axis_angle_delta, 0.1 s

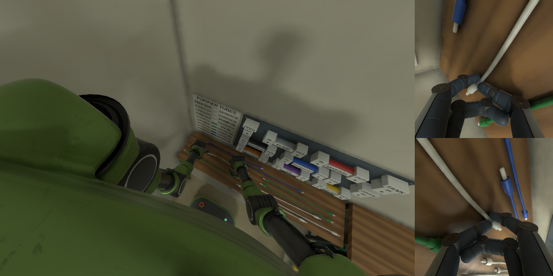R 468 -53 768, 37 -42 -83, 74 -41 54, 0, tips 0 5 138, 12 18 146, -12 -20 98. L 464 331 767, 43 42 -80, -70 -40 -59, 0, tips 0 -2 138, 12 -15 146, -12 21 98. Base. Camera 91 34 1795, 43 24 -87, 49 -87 0

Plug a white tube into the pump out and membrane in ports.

right position: -0.2 -0.1 2.7; rotation: 0.27 0.96 -0.03 0.1; thumb: 0.0 1.4 -0.9; index: 0.0 -2.8 -1.4; middle: 0.0 -0.2 -0.1
left position: -0.3 -0.3 2.7; rotation: -0.38 0.66 -0.65 0.8; thumb: 0.0 -0.6 -0.3; index: 0.0 2.6 -1.3; middle: 0.0 0.0 0.0
base: 0.0 0.0 0.0
